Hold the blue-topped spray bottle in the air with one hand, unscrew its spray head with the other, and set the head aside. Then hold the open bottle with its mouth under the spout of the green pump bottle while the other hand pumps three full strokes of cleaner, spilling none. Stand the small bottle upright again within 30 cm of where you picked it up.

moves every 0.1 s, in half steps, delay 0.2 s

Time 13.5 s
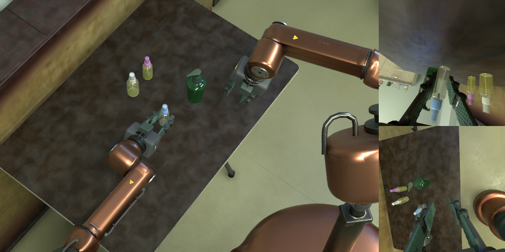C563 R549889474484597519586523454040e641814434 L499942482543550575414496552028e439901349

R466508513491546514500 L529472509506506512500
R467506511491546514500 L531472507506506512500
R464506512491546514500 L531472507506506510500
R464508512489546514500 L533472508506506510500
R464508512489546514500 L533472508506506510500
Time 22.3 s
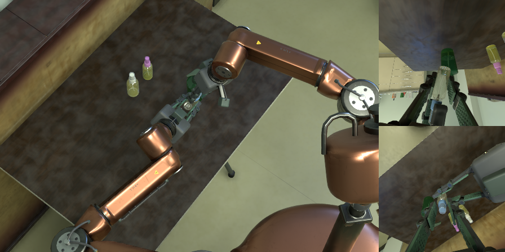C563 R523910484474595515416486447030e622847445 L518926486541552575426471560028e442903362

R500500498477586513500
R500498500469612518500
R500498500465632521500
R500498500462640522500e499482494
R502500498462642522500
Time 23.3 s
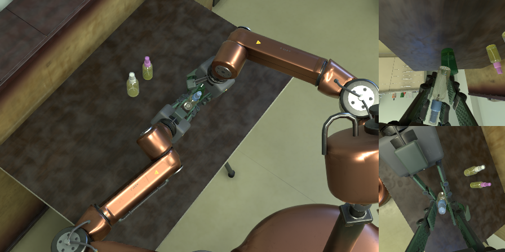C563 R523910484474596515451474584030e622843444 L518925486541552575426471560028e442903362

R502498500462644522500
R500498500462644524500
R500500500462644522500
R500500498462644524500
R500498498460644522500e496478491 Le500500500
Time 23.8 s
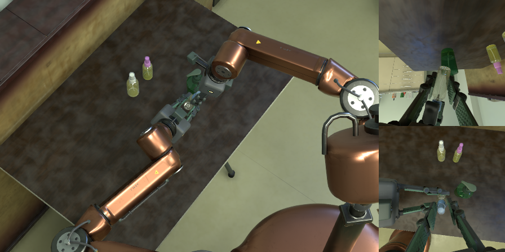C563 R523910484474595515536495593030e621841443 L518925486541552575426471560028e442903362

R502498498462642524500
R502498500460642524500
R500500500462642522500
R500500500460644522500
R500500498460644522500
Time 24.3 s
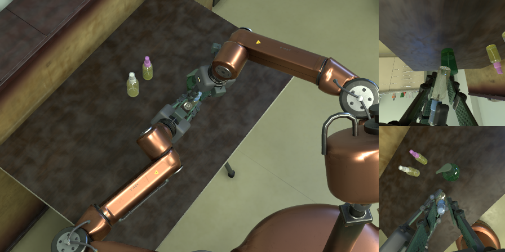C563 R523910484474595515596525512030e621837441 L518925486541551575426471560028e442903362

R500498498462644522500
R500498498462640522500
R502500500467626519500e489478487
R500500500472606516500
R500498500481570512500
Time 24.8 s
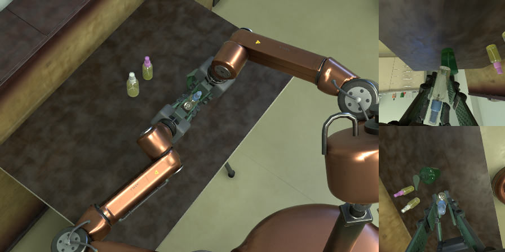C563 R523910484474595515560528425030e619833440 L519925486541551575426471560028e442903362

hold
hold
R502498498500504500500
R500500498500502500500
hold
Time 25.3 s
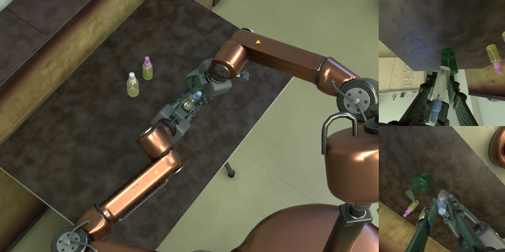C563 R523910484474595515532523408030e619831438 L519925486541552575426471560028e442903363

hold
hold
hold
R500498500500500500470
hold
hold
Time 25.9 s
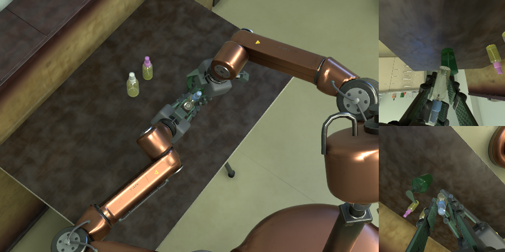C563 R523910484474595515532523408029e619831438 L518925486541551575426471560028e442903363

hold
hold
hold
R502500500502496500500
R502500498507476495500
